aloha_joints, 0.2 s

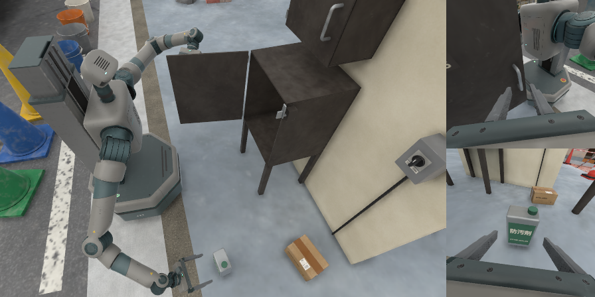R joints -33 38 32 79 -71 45 -81, 366 -667 163, 80 19 -57, 23 -97 0, 126. L joints 75 70 -54 107 -33 97 -68, 408 294 675, -40 -72 -57, -87 48 1, 50. Torso joints 207. Camera 415 -891 1522, 11 58 -80, 98 -19 1
[1.312, 1.228, -0.951, 1.873, -0.578, 1.699, -1.185, 0.39, -0.583, 0.671, 0.565, 1.374, -1.237, 0.790, -1.415, 0.98, 0.207]

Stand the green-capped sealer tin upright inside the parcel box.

[1.312, 1.226, -0.951, 1.873, -0.579, 1.697, -1.183, 0.39, -0.456, 0.679, 0.462, 1.305, -1.286, 0.751, -1.398, 0.98, 0.208]
